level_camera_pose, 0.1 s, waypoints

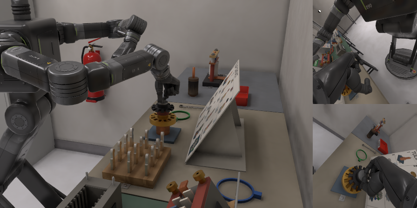R 23 391 1045, 0 100 0, 41 0 91, 2, tips 17 34 106, 18 58 108, 7 43 71, -9 40 63, -21 40 57. L -156 327 1223, 0 100 0, 55 0 83, 29, tips 16 -16 107, 16 -78 108, 6 -43 74, -10 -40 66, -21 -39 59. Base. Camera 1430, 0 36 93, 100 1 0
R506598511500600500541500591002t500500500i500500500m500500500r500500500l500500500 L461582556500600500555500583029t500500500i500500500m500500500r500500500l500500500 B500500500

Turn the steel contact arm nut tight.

R506598511501600500560500580000t501506497i502493496m500500498r499500498l501500498 L461582556500600499555501584030m500500499
